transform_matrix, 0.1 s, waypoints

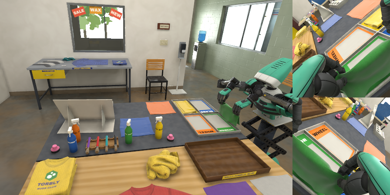R 538 -28 150, 3 8 -100, 98 18 4, 1, tips 11 43 122, 20 57 126, 3 62 127, -13 53 123, -28 53 109. L 534 157 150, 2 -7 -100, -99 14 -3, 0, tips 20 -49 121, 25 -61 126, 4 -53 123, -12 -52 122, -28 -54 109. Base. Camera 1501 1214 806, -18 -89 -41, -98 18 4
right matrix: -0.180 0.983 0.030 0.538 0.981 0.177 0.075 -0.028 0.068 0.043 -0.997 0.150; gripper: 0.001; thumb: 0.011 0.043 0.122; index: 0.020 0.057 0.126; middle: 0.003 0.062 0.127; ring: -0.013 0.053 0.123; little: -0.028 0.053 0.109
left matrix: -0.141 -0.990 0.025 0.534 -0.988 0.139 -0.071 0.157 0.067 -0.035 -0.997 0.150; gripper: 0.000; thumb: 0.020 -0.049 0.121; index: 0.025 -0.061 0.126; middle: 0.004 -0.053 0.123; ring: -0.012 -0.052 0.122; little: -0.028 -0.054 0.109
base: 0.000 0.000 0.000

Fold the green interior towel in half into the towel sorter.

right matrix: -0.177 0.984 0.027 0.537 0.982 0.175 0.072 -0.029 0.066 0.040 -0.997 0.135; gripper: 0.000; thumb: 0.021 0.079 0.100; index: 0.020 0.034 0.114; middle: 0.005 0.047 0.120; ring: -0.013 0.051 0.122; little: -0.028 0.055 0.109
left matrix: -0.161 -0.987 0.008 0.532 -0.985 0.160 -0.069 0.159 0.067 -0.019 -0.998 0.135; thumb: 0.021 -0.078 0.101; index: 0.019 -0.035 0.115; middle: 0.004 -0.047 0.119; little: -0.028 -0.055 0.109
base: 0.000 0.001 0.000
